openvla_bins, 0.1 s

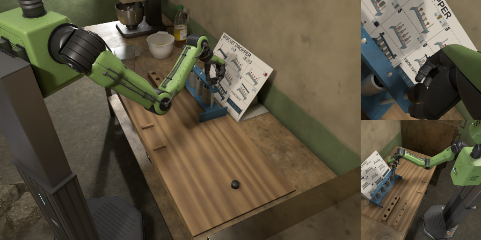R 152 -181 1321, 8 86 51, 77 -38 52, 38, tips 15 20 124, 24 74 125, 6 74 125, -10 40 65. Base. Camera 969, 0 -75 -66

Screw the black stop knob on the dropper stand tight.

128 128 128 113 114 90 84 128 130 128 128 126 128 128 126 128 128 128 128 128 128 128
